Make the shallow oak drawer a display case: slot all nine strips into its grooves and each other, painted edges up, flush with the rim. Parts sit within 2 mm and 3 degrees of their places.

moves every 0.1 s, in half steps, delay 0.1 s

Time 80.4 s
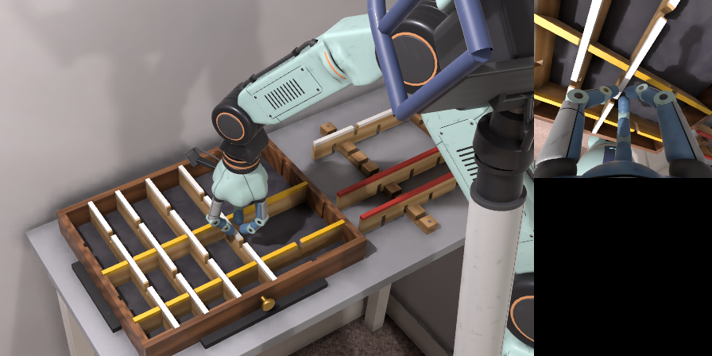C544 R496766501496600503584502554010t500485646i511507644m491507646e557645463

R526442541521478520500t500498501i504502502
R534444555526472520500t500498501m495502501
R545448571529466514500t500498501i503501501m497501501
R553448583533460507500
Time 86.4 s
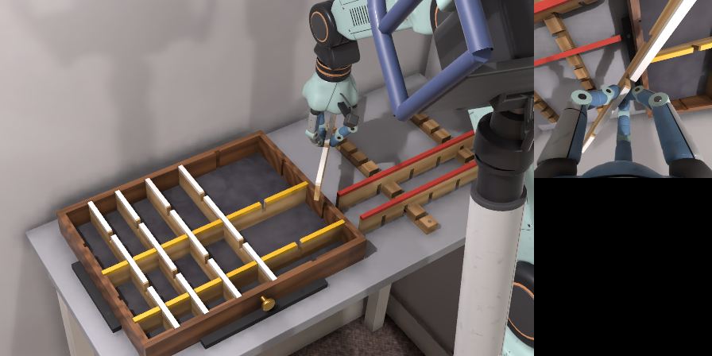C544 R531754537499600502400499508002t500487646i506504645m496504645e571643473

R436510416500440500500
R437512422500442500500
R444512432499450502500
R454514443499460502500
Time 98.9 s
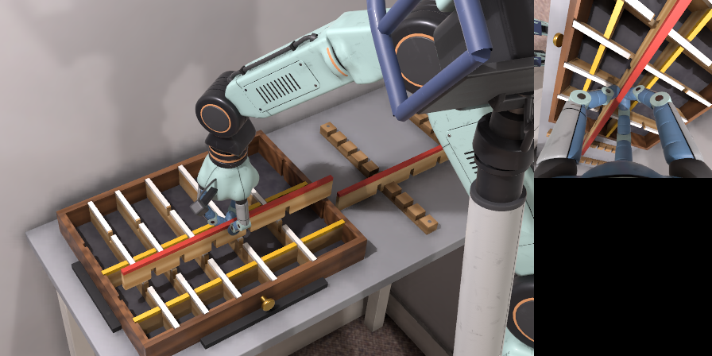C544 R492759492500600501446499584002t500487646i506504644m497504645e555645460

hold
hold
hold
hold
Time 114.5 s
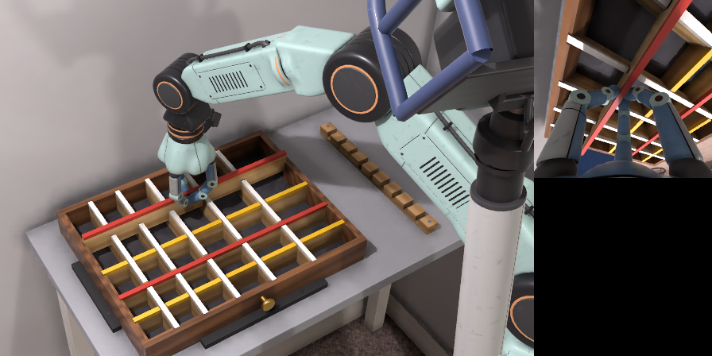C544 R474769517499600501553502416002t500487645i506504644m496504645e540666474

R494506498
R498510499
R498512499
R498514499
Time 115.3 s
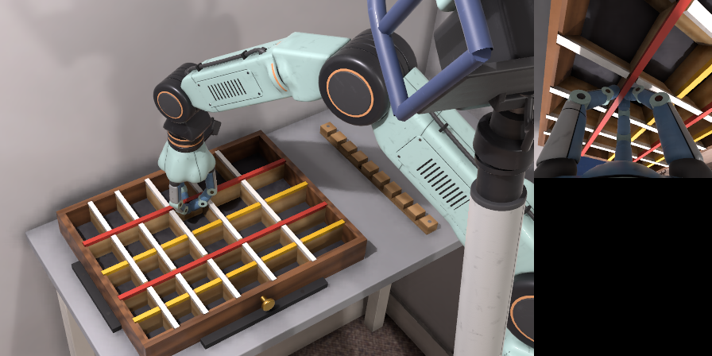C544 R474774517499600501553501415002t500487645i506504644m496504645e539669475

Rt500507497i492495495m508494495
R500506500t500499500i501500500m499500500
Rt500497500i503501500m497501500
Rt500496500i503502500m497502500
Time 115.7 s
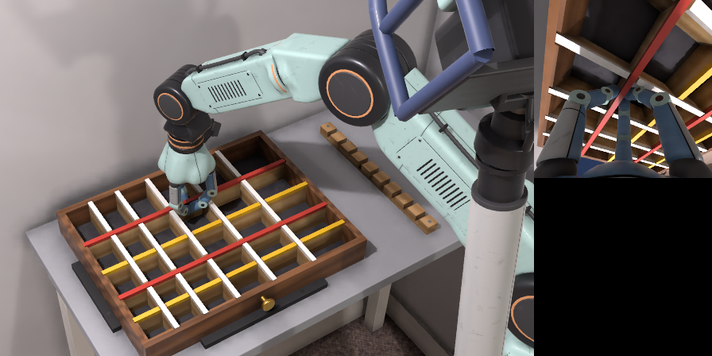C544 R474774517499600502553502416005t500485646i507505644m494506646e539669475

hold
Ri503501501m498501500
R502500501t500502500i504501501m497501500
R502490501i505501501
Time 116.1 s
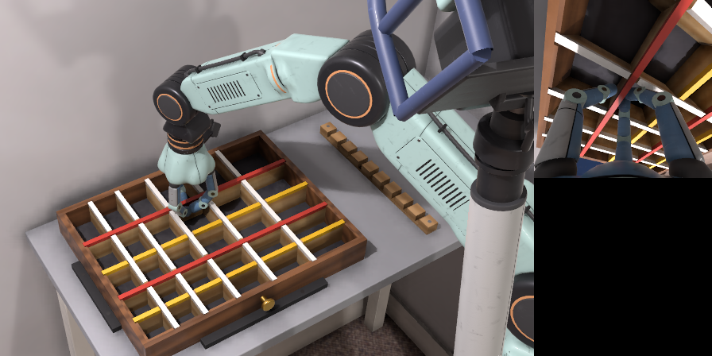C544 R474774517499600501553501416008t500482646i507506643m494506645e538669475

R502478501
R500464500i505501501
R501454498t500496500i506503501m493504501
R508458492501500502500t500483500i516509501m480510501
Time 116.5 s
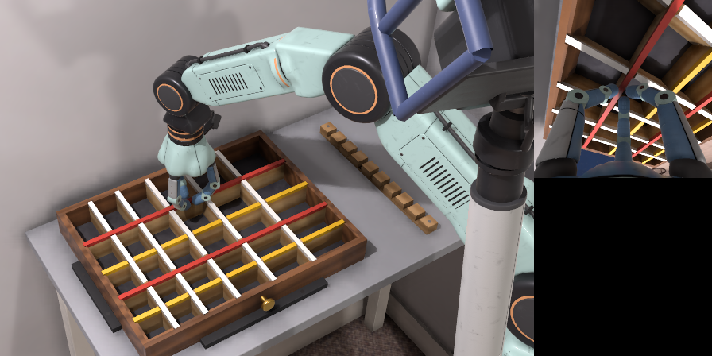C544 R474768517499600501553502416012t500484646i512507644m491507645e540667474

R517462484504500507500t500472501i526515502m471515501
R526456472509500513500t500466501i533519502m465519501
R536442462510500517500t500462500i536520501m464520500
R547424451513500520500t500462499i536520499m464520499
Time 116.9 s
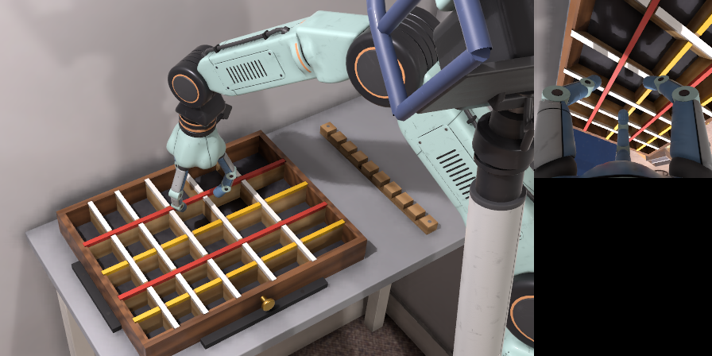C544 R479757511490599507553511416093t500445648i546527648m453528648e550652467

R553414444514500523500t500474499i524514499m476513499
R556408441516500525500i513508499m487507499
R556410441516500525500t500496499
R548424449512500522500t500498500
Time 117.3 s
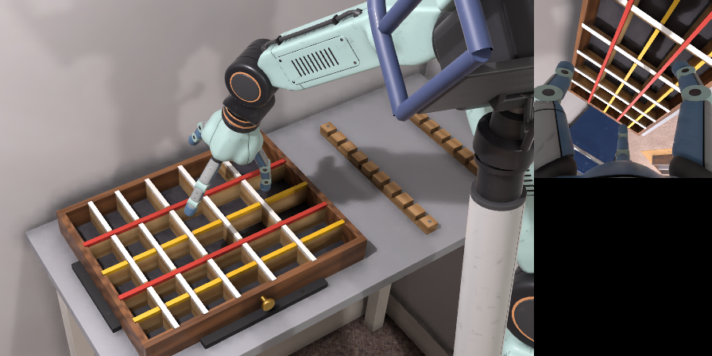C544 R491737499471594519549532419142t500419647i571541647m429541647e574633451

R539438459510500517500t500499500
R529452471507500512500
R519468478504500507500
R510484488
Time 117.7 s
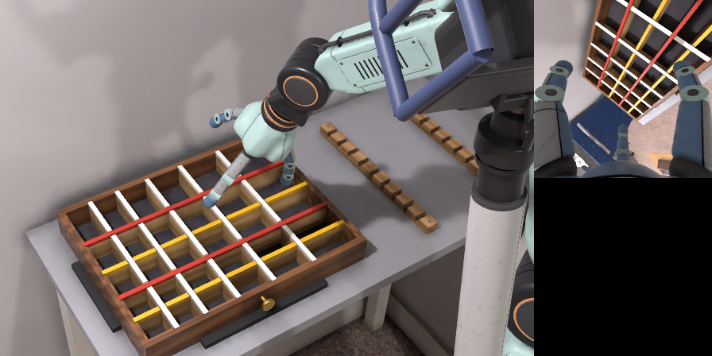C544 R497726493461589525545541421142t500418646i571541647m429541647e587628443

R503494497499500502500
hold
hold
hold
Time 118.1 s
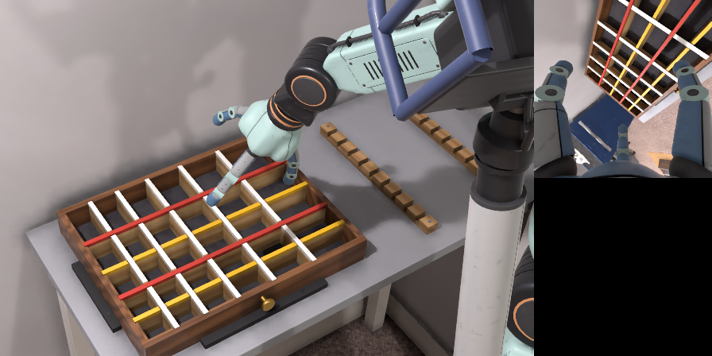C544 R497725492460588525544542421142t500418646i571541647m429541647e590627441

hold
hold
hold
hold
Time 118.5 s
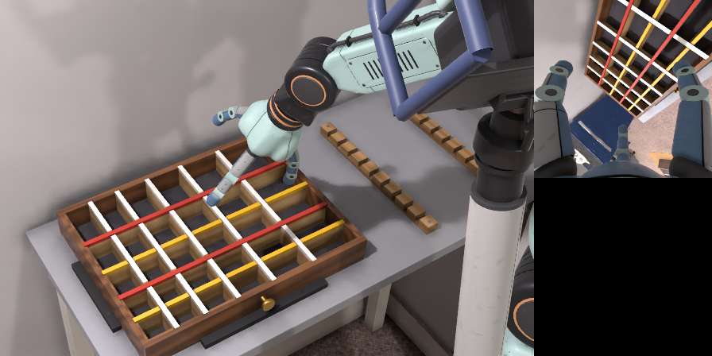C544 R497725492460588525544542421142t500418646i571541647m429541647e590627441

hold
hold
hold
hold
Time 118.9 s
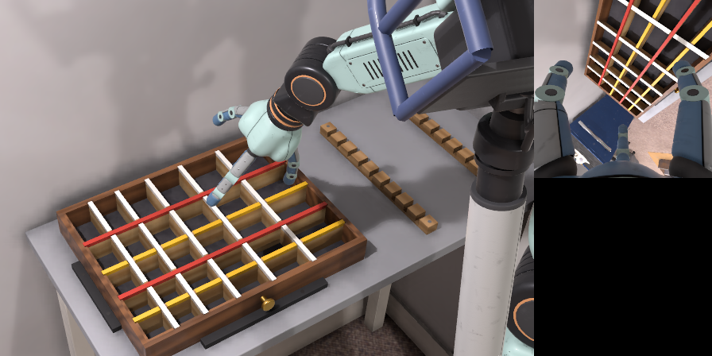C544 R497725492460588525544542421142t500418646i571541647m429541647e590627441

done
